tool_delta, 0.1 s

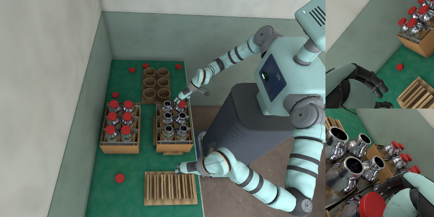R 161 885 608, -1 100 0, -92 -1 -40, 40, tips 13 13 104, 20 65 105, 4 65 105. L 133 775 195, 0 100 -1, 100 0 3, 16, tips 12 -26 105, 20 -54 105, 5 -54 106. Base. Camera 1086, 5 84 54, 100 -6 0

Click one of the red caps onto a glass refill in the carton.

R499502496500500500485t504543482i498476493m501478491 L500498500500500500499t500500500i500500500m500500500 B500500500
